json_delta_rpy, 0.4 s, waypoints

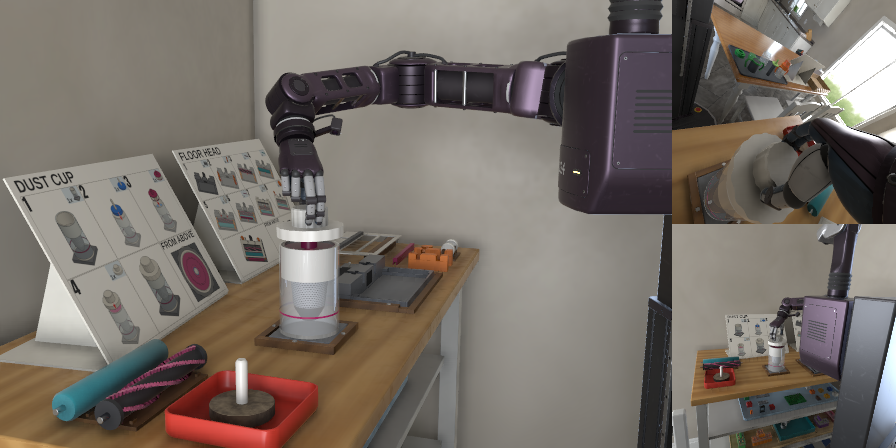R 476 -136 197, 0 0 -100, -23 97 0, 49, tips 13 7 104, 20 70 105, 5 69 105, -8 35 47, -19 36 43. Base. Camera 451 968 381, -1 -98 -18, -100 1 0

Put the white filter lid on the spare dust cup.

{"arm": {"position": {"x": -0.3, "y": 0.3, "z": -20.8}, "rotation": {"roll": 0.1, "pitch": 0.2, "yaw": 6.4}, "grip": 0.43, "thumb": {"thumb_x": 0.5, "thumb_y": 19.0, "thumb_z": -2.6}, "index": {"index_x": -0.9, "index_y": -9.4, "index_z": -0.9}, "middle": {"middle_x": 0.0, "middle_y": -9.7, "middle_z": -1.9}, "ring": {"ring_x": -0.1, "ring_y": -0.3, "ring_z": 0.1}, "little": {"little_x": 0.8, "little_y": -0.4, "little_z": 0.4}}}
